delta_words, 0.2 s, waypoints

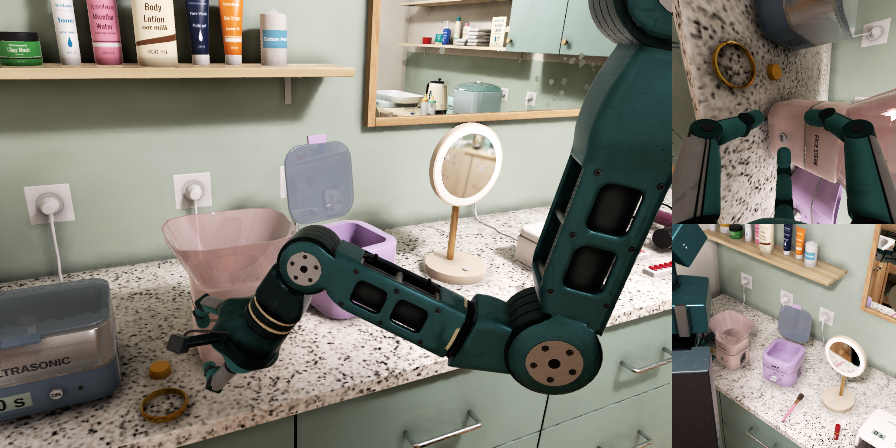R -154 410 606, -50 57 65, 23 -63 74, 55, tips 0 -36 152, 31 18 153, -31 18 153. Camera 1362, 1 35 94, 100 -2 0

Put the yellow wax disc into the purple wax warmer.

R left 38 down 9 near 3 tipnear 5 cw 10 tipleft 7 open 1t500500500i500501500m500501500
